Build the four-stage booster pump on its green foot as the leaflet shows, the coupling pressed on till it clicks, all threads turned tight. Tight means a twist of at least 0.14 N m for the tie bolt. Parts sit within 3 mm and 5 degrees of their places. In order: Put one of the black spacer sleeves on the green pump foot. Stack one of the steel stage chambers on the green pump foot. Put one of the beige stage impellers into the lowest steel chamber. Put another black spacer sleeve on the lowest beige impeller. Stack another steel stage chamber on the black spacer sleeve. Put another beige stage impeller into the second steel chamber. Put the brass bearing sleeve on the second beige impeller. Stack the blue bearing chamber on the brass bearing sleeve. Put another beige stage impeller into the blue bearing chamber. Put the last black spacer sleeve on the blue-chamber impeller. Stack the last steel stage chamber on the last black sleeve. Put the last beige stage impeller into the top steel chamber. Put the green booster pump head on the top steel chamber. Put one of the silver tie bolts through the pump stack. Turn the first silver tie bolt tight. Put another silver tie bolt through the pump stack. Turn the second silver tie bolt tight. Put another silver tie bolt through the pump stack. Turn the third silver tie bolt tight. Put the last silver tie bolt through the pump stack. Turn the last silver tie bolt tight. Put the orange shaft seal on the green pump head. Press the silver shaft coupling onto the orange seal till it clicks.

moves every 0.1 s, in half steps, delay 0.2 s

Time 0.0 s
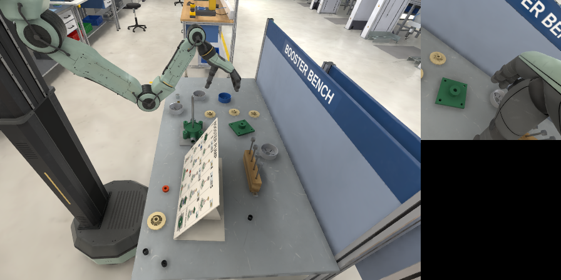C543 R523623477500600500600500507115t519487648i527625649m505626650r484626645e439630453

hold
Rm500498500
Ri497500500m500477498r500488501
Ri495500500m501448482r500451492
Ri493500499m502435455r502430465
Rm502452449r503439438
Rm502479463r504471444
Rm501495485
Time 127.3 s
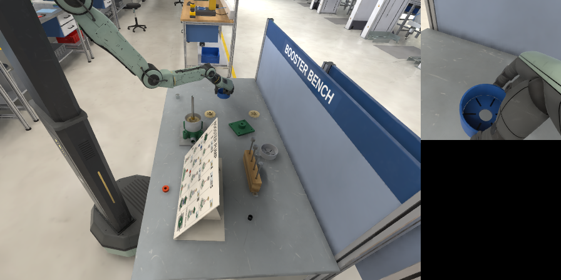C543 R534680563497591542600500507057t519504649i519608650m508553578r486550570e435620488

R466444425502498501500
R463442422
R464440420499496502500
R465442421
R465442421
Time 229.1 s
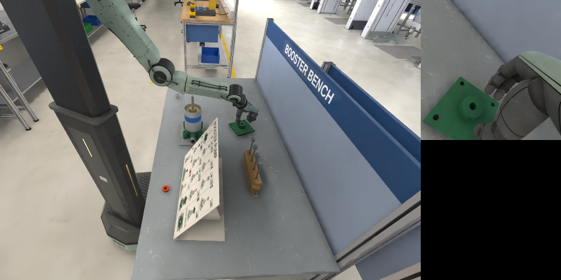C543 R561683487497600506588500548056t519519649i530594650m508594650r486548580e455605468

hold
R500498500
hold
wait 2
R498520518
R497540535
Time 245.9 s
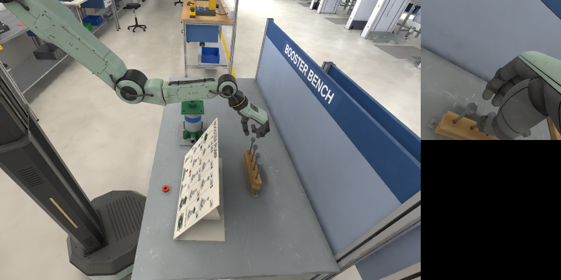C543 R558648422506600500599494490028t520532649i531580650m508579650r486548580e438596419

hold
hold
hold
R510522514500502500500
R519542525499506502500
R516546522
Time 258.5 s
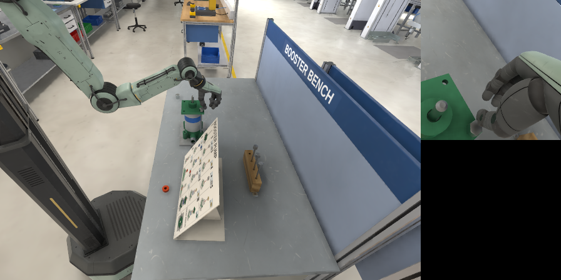C543 R508648469500600500583500556018t524542647i530578650m508579650r487548580e406615427

R465504509t499488502
R474502527t503489502
R490502537t507494502
R510502533t508499501
R528500524t507504500
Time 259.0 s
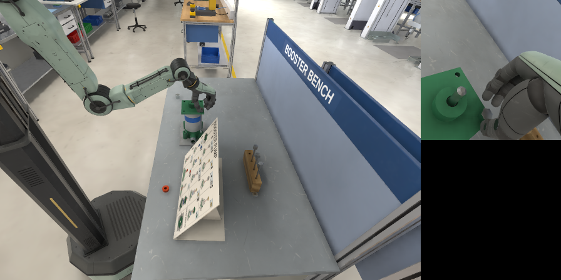C543 R501649469500600500583500556032t513528649i530578650m508579650r487548580e400617426

R535500508t504508499
R535500491t501511499
R526498473t496511498
R511500461t492508499
R492502461t490501500
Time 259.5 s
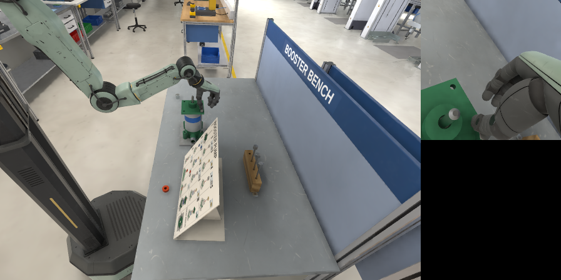C543 R506649473500600500583500556030t529530649i530578650m508579650r487548580e405615428

R474504472t491496501
R463502492t494492501
R463502511t498490502
R476502528t502490502
R492502537t506494501
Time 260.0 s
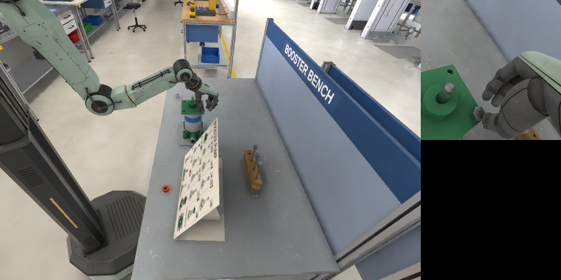C543 R503648466500600500583500556021t513539647i530578650m508579650r487548580e402616425

R511500535t508499501
R528500529t508504500
R537500508t505508499
R538500487t501511498
R527500471t497511498
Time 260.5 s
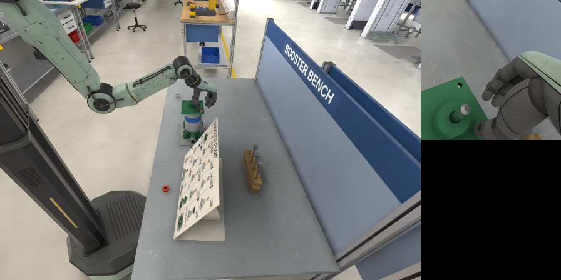C543 R504649474500600500583500556035t522525650i530578650m508579650r487548580e402616428

R512500460t492508499
R491500459t490501500
R474502472t493497501
R462502494t495493502
R464498513t498493501
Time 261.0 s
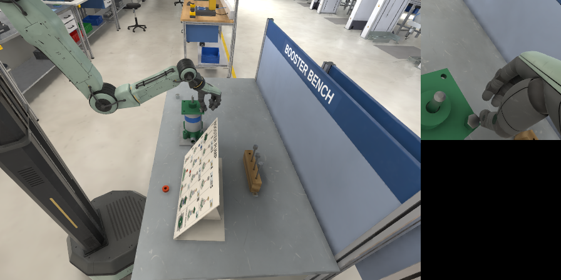C543 R507649466500600500583500556019t519541647i530578650m508579650r487548580e405615426

R475502530t502493502
R494502538t505496501
R513500536t508501500
R529500527t506505499
R539500511t506510499
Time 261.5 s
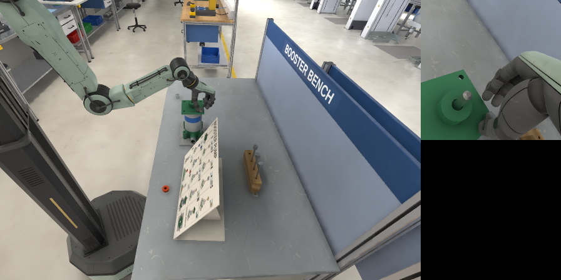C543 R501649471500600500583500556033t515526650i530578650m508579650r487548580e400617426

R541498493t503516498
R530498472t497514498
R517498461t492517497
R501498458t490516497
R488500460t484513498
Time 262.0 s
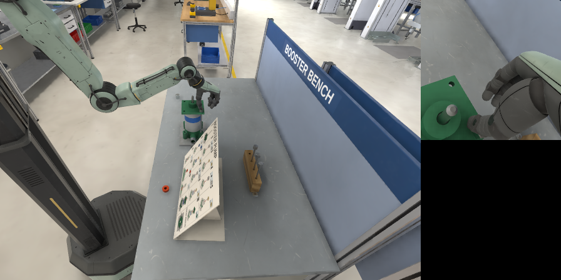C543 R506649471499600500583501556032t535527649i530578650m508579650r487548580e405615428

R472496476t480507499
R463496492t477500500
R474496495t476494501
R491500495t475490501
R501504496t477488501
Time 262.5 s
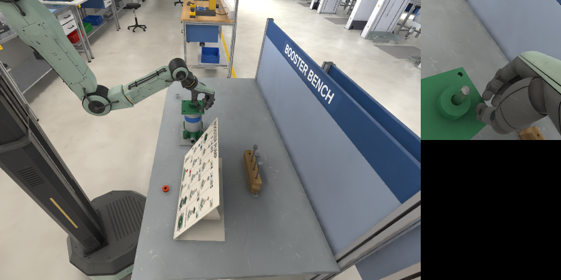C543 R499648468500600501583499556011t529549645i530578650m508579650r487548580e398617425

Rt487492500
Rt503494502
R499498504t512497502
R497492501t514499502
R498480499
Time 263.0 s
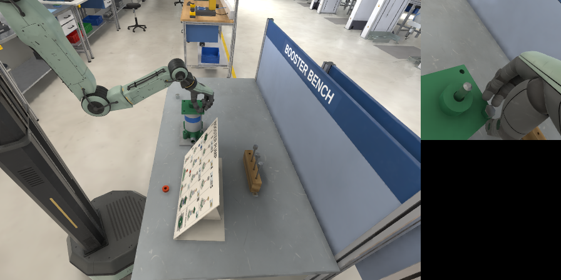C543 R499649467500600500583500556026t508533648i530578650m508579650r487548580e397617425

R501486498t504501500
R503508499
R503518499
R500510500
hold
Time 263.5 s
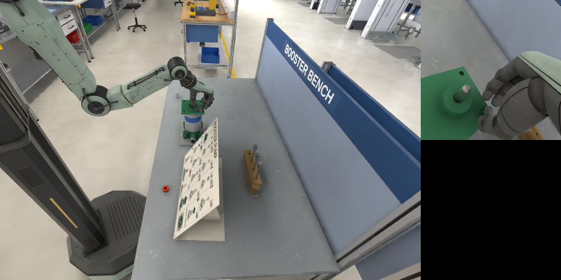C543 R499648468500600500583500556026t519534649i530578650m508579650r487548580e398617425

hold
hold
R501484498
R507466492t500499500i501501500m500501500
R524456466
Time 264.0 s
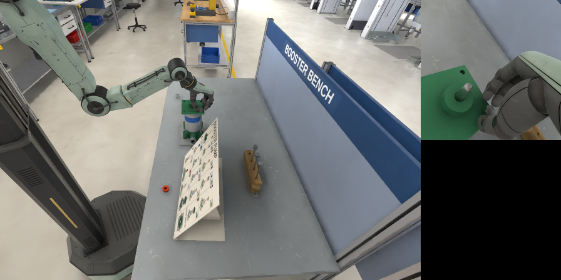C543 R499648468500600500583500556026t519534649i530578650m508579650r487548580e397617425

R545456441
R567466438500506500500
R585480448500510500500
R594492460500512500500
R596498467500516500500
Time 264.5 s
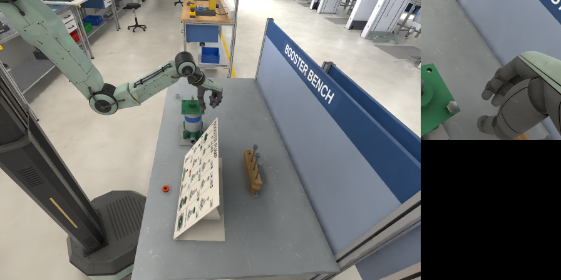C543 R511638456500600500584500554027t519533649i531579650m508579650r487548580e407614424

R591502461499522497500
R586502447499526496500
R574504432501528496500
R563504420499532496500
R554504415499534496500
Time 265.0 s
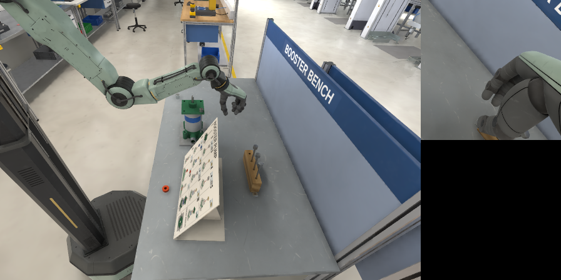C543 R534638446500600500592500539028t519533649i531579650m508580650r487548580e426606422

R550504414499536496500
R549504411499536496500
R548508413499534496500
R547518417497534495500
R543530430497530495500
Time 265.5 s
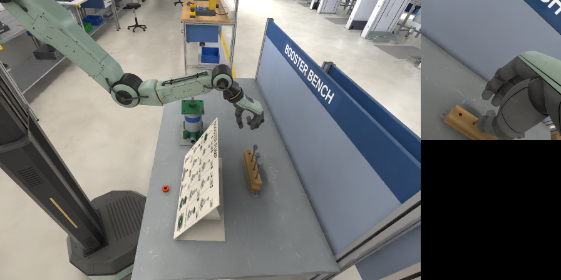C543 R551639421503600501600497506028t519533649i531579650m508580650r487548580e434600417

R527542463499518497500
R511544493499508497500
R501530504
hold
hold
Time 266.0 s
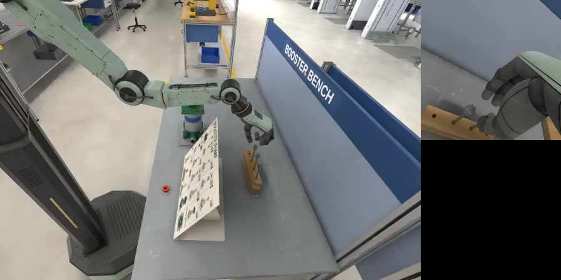C543 R559648409505600500599495488028t519533649i531579650m508580650r487548580e440594414

hold
R510524514
R518544527
R513546523
R506538513500502500500t500502500i500497500m500498500
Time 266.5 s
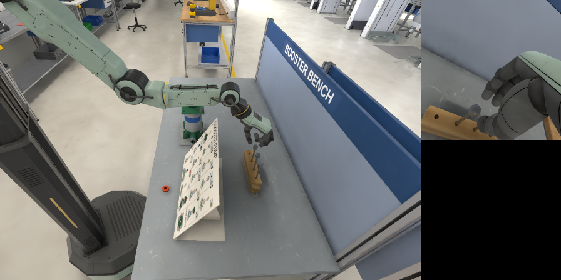C543 R560652411505600500599495488028t519533649i531579650m508580650r487548580e441594414

R501524504t500505500i500493500m500495500
R500510500m500495500
Rt500504500m500494500
Rt501500500m500499500
Rt501504499i499496499m500498499r500500499
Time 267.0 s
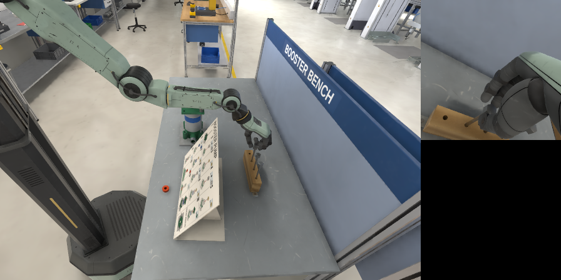C543 R562659414505600500599495487018t519537649i531573650m508575650r487548580e443592416

Rt501510497i499493498m500495498r500500497
Rt501516495i498491497m499492497r500500496
hold
Rm499492496r500500497
Rt500507498i500498499m500494497r500500497
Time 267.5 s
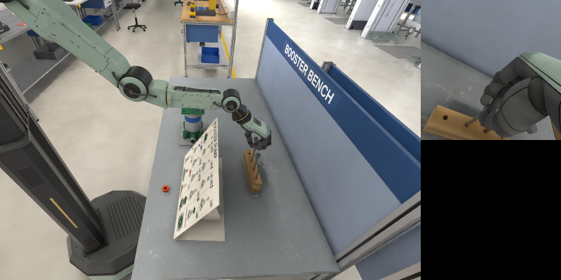C543 R562659414505600499599495487010t520541647i530567649m508573650r487548576e443592416

Rm500495498r500500497
Rr500501497
Rr500501497
hold
Rm500494498r500501497
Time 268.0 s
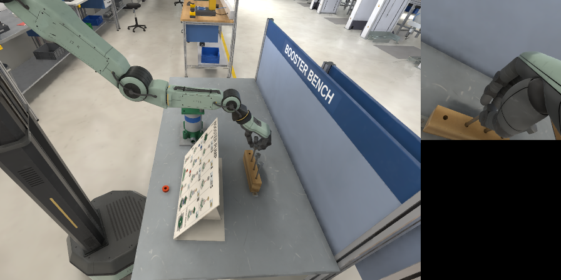C543 R562659414505600499599495487010t520541648i530567649m508573650r487549572e443592416

R500486500
R498464499
R498440499t499508498r500502499
R500424500
R500414500t499510497i499497499m500493497r500501499
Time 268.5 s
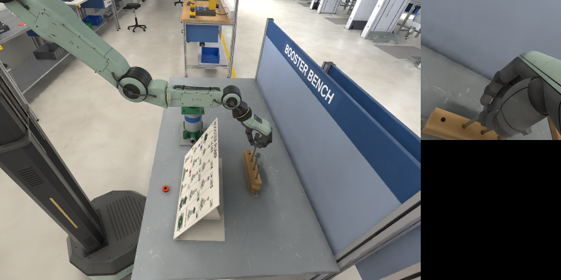C543 R562656414505600499599495487010t520541648i530567649m508573650r487550568e443593416

R499410502t500511497i499496499m500492497
R499408502t500513496i499495499m500491496
R499406502
R487414515500494500500
R466432537500484500500
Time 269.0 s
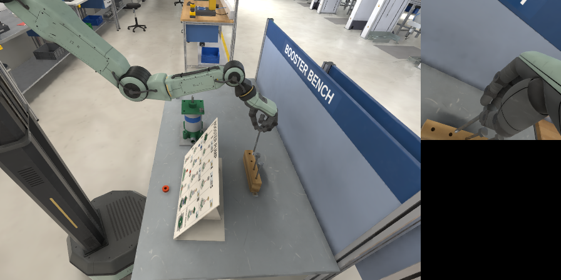C543 R562630414505600499599494487009t520542648i530567649m508573650r487552567e443592416

R447454558499478502500
R436468571499474502500
R433478574499472502500
R433480574501472503500
R431480574501472503500
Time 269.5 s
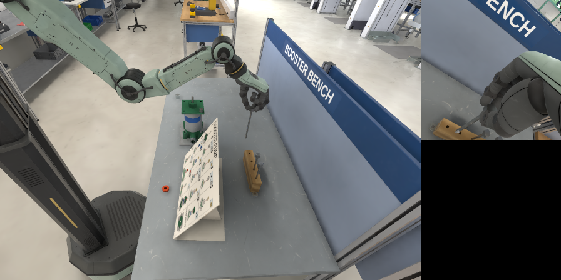C543 R549615427506600500600494504009t520541648i530566649m508573650r487552567e439596419

R431480574501470503500
R431480574501470503500
R432480576501472503500
R433480574501472503500
R433480574501472503500
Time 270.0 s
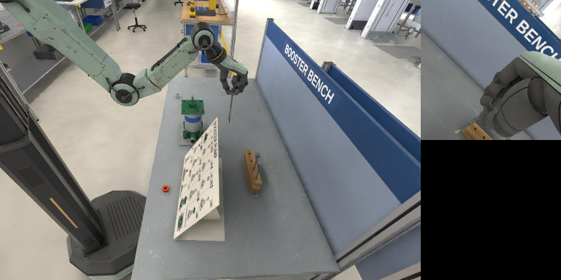C543 R530609446506600501595494530009t520541648i530566649m508573650r487552567e430603424

R433478574501472503500
R433478574499472502500
R432480576499470502500
R432480576501470503500
R433478574502472501500
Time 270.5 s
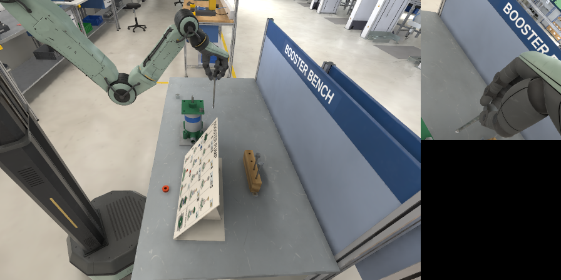C543 R511603466505600502584495554009t520541648i530566649m508573650r487552567e424606429

R433478574502472501500
R428486569501472503500
R422496556501472503500
R422518531501476503500
R430544495501484503500
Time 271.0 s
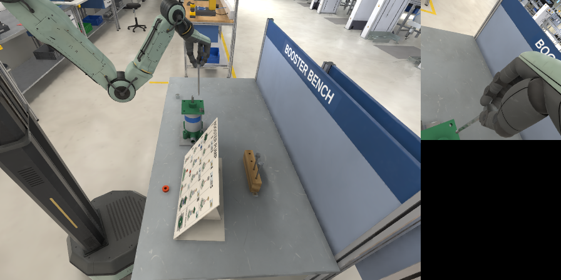C543 R492599485504600504567494574009t520541648i530566649m508573650r487552567e420607436

R445552481501492503500
R465540490
R482524502500498500500
hold
R499502502499500502500
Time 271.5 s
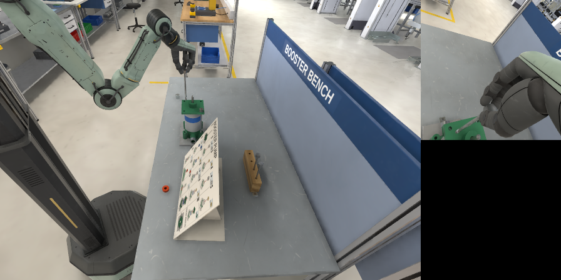C543 R477608484503600505559494581009t520541648i530566649m508572650r487552567e406614432

R500500500
hold
hold
hold
hold
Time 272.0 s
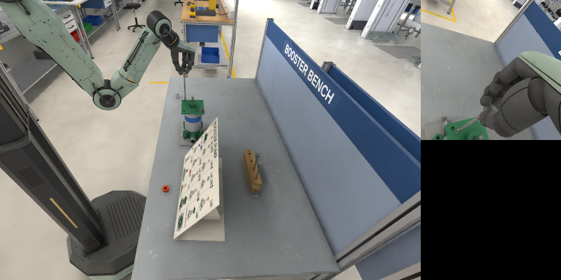C543 R476609485503600504559495581009t520541648i530566649m508573650r487552567e405614432

R497502508
R494504513
R493506515
R494506513
R496506507
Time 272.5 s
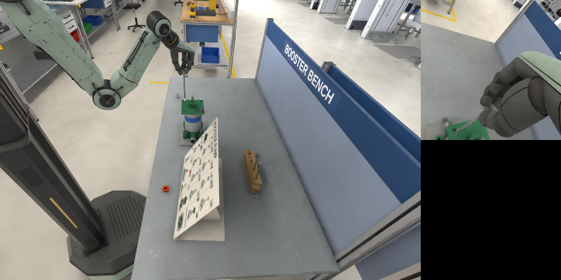C543 R476610487503600504559495581009t520541648i530566649m508573650r487552567e405614432

R499508502
R500508500
R500508500
R500508500
R500508500
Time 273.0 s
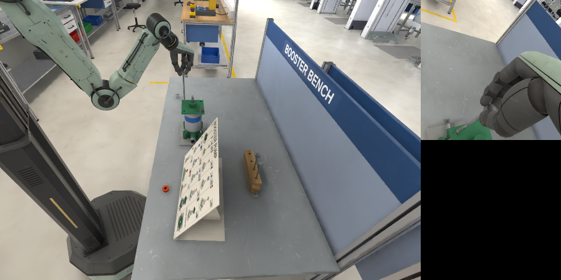C543 R475612488503600504559495581009t520541648i530566649m508573650r487552567e403615432

hold
hold
hold
R499512497500492500500
R499526496502484501500
